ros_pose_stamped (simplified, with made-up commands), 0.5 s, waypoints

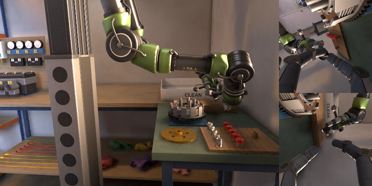R 525 -58 985, 8 96 -27, -4 27 96, 61, tips 0 -22 146, 12 21 147, -12 90 139. L 513 57 963, -3 -97 -24, 45 20 -87, 42, tips 0 11 145, 12 -7 144, -12 -91 138. Base. Camera 296 -873 1167, -13 97 -20, 99 12 -3
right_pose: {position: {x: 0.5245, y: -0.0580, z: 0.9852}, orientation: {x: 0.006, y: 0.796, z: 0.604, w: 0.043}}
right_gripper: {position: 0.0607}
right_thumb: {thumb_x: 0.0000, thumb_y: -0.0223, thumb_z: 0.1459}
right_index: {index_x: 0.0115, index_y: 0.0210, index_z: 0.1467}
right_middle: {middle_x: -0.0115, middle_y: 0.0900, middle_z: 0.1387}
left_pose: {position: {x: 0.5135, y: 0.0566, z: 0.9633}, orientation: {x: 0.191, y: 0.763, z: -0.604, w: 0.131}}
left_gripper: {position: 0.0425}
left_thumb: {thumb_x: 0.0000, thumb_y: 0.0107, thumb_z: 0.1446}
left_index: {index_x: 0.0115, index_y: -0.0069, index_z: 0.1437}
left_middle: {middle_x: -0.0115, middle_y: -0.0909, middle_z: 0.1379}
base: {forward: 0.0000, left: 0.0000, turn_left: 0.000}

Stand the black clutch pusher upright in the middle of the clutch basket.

right_pose: {position: {x: 0.5233, y: 0.0045, z: 0.9729}, orientation: {x: 0.104, y: 0.736, z: 0.667, w: 0.052}}
right_gripper: {position: 0.0606}
right_thumb: {thumb_x: 0.0000, thumb_y: -0.0222, thumb_z: 0.1459}
right_index: {index_x: 0.0115, index_y: 0.0210, index_z: 0.1468}
right_middle: {middle_x: -0.0115, middle_y: 0.0892, middle_z: 0.1388}
left_pose: {position: {x: 0.5134, y: 0.0568, z: 0.9636}, orientation: {x: 0.191, y: 0.763, z: -0.604, w: 0.131}}
left_gripper: {position: 0.0275}
left_thumb: {thumb_x: 0.0000, thumb_y: 0.0068, thumb_z: 0.1427}
left_index: {index_x: 0.0115, index_y: -0.0013, index_z: 0.1416}
left_middle: {middle_x: -0.0115, middle_y: -0.0909, middle_z: 0.1378}
